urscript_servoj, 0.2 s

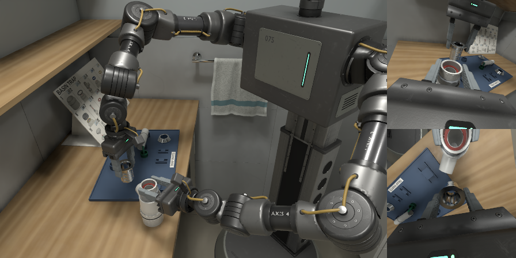R joints 103 12 -126 76 -60 19 -145, 609 -172 161, 0 0 -100, 86 51 0, 57. L joints 59 23 -99 87 13 3 -117, 583 -67 148, 38 -91 -14, -92 -39 1, 47. Torso joints 812. Base. Camera 815 502 729, -48 -69 -54, -81 58 -2
servoj([1.7892, 0.2158, -2.1938, 1.3340, -1.0507, 0.3370, -2.5388]) # right
rq_move(124) # right
servoj([1.0255, 0.4100, -1.7202, 1.5109, 0.2306, 0.0566, -2.0483]) # left
rq_move(145) # left
set_torso([0.812])
set_base([0.000, 0.000, 0.0000])

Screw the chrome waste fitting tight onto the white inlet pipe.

servoj([1.8425, 0.1166, -2.1941, 1.2810, -1.0676, 0.4208, -2.6488]) # right
rq_move(147) # right
servoj([1.0258, 0.4093, -1.7201, 1.5098, 0.2295, 0.0560, -2.0471]) # left
rq_move(168) # left
set_base([0.000, 0.000, -0.0002])
